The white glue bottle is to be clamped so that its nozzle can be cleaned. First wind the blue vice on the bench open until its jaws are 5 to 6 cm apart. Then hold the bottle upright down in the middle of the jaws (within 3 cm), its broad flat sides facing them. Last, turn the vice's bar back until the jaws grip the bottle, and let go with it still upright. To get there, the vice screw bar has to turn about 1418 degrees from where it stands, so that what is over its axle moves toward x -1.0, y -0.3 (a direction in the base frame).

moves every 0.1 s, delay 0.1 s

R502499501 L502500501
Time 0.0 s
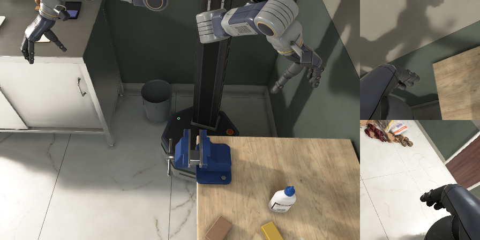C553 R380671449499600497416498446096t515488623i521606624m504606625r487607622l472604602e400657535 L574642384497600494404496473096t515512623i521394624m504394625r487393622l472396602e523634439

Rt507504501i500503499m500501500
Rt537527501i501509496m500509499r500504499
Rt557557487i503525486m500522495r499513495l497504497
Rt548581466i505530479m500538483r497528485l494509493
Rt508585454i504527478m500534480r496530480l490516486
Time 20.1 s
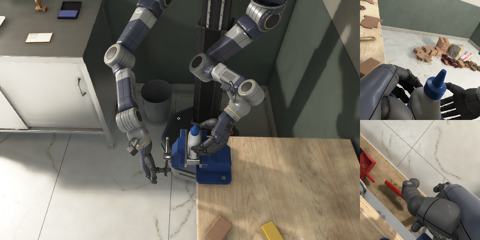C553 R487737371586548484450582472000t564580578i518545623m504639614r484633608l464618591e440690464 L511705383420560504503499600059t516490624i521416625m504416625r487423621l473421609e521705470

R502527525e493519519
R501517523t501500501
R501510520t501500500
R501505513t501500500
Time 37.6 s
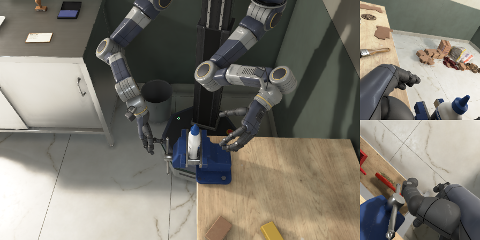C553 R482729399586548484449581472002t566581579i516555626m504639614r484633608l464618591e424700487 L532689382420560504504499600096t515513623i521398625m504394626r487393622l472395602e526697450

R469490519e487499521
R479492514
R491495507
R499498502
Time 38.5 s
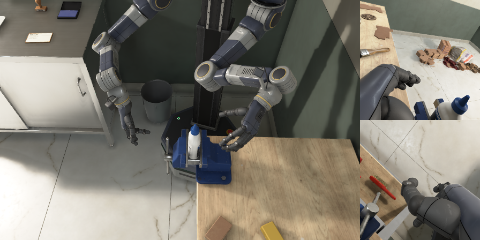C553 R467725407586548484449581472002t566581579i516555626m504639614r484633608l464618591e419700497 L532689382420560504504499600096t515513623i521398625m504394626r487393622l472395602e526698450

hold
hold
Rt499500500
Rt499500500
hold
hold
Rt501500500
Rt502500501
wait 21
Rt500499500
hold
hold
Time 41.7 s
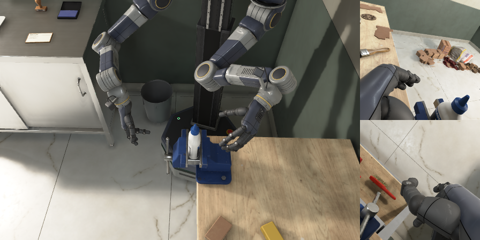C553 R467725407586548484449581472002t566581579i516555626m504639614r484633608l464618591e419700497 L532689382420560504504499600096t515513623i521397625m504394626r487393622l472395602e526698450

Rt500501500
Rt500501500
hold
hold
hold
hold
hold
hold
hold
hold
hold
hold
hold
hold
hold
hold
hold
hold
hold
hold
Rt500499500
hold
hold
Rt499500499
Rt500501500
hold
hold
Rt501500500
hold
hold
hold
hold
hold
hold
hold
Rt499500500
hold
hold
hold
hold
hold
Rt499500500
hold
hold
Rt499500499
Rt500500499
hold
Rt499500500
Rt501500501
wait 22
Rt500499500
hold
hold
Rt500501500
Rt500501500
hold
hold
hold
hold
hold
hold
hold
hold
hold
hold
hold
hold
hold
hold
hold
hold
Rt499500500
hold
hold
Rt500500499
hold
Rt500499500
Rt499500500
Rt500500501
Rt501500500
hold
Rt501500500
hold
hold
hold
hold
hold
hold
hold
hold
hold
hold
hold
hold
hold
Rt499500500
hold
hold
hold
hold
Rt499500499
hold
hold
hold
Rt501500501
hold
Rt501500501
hold
Rt501500500
hold
hold
hold
hold
hold
hold
hold
hold
hold
hold
hold
Rt499500500
hold
hold
hold
hold
Rt499500499
done
